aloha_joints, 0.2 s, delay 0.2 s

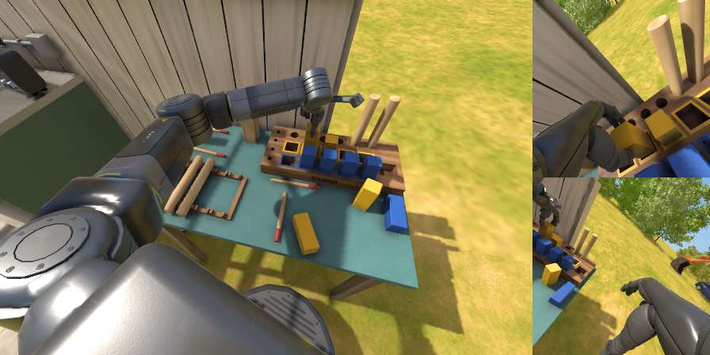R joints 68 88 -41 126 83 -67 26, 419 -332 332, 17 5 -98, 95 25 17, 96, tips 15 -12 123, 23 106 124, 6 106 125, -10 40 67, -21 39 60. L joints 79 33 -76 83 43 -78 65, 629 186 152, -1 1 -100, -96 -27 0, 40, tips 15 -18 124, 24 -73 125, 7 -73 125, -10 -43 56, -22 -42 51. Torso joints 262. Base. Head 31 50. Camera 91 38 603, 50 33 -80, 51 -86 -4
[1.373, 0.568, -1.318, 1.441, 0.754, -1.368, 1.143, 0.41, 0.015, -0.018, 0.124, 0.024, -0.073, 0.125, 0.007, -0.073, 0.125, -0.010, -0.043, 0.056, -0.022, -0.042, 0.051, 1.193, 1.528, -0.718, 2.199, 1.455, -1.162, 0.462, 1.00, 0.015, -0.012, 0.123, 0.023, 0.106, 0.124, 0.006, 0.106, 0.125, -0.010, 0.040, 0.067, -0.021, 0.039, 0.060, 0.262, 0.000, 0.000, 0.000, 0.534, 0.876]

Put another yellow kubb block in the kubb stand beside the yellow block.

[1.339, 0.563, -1.326, 1.426, 0.726, -1.336, 1.154, 0.26, 0.017, -0.040, 0.120, 0.023, -0.061, 0.123, 0.006, -0.061, 0.122, -0.011, -0.044, 0.056, -0.022, -0.042, 0.051, 1.193, 1.528, -0.718, 2.199, 1.455, -1.162, 0.462, 1.00, 0.015, -0.012, 0.123, 0.023, 0.106, 0.124, 0.005, 0.106, 0.125, -0.010, 0.040, 0.067, -0.021, 0.039, 0.060, 0.262, 0.000, 0.000, 0.000, 0.533, 0.876]
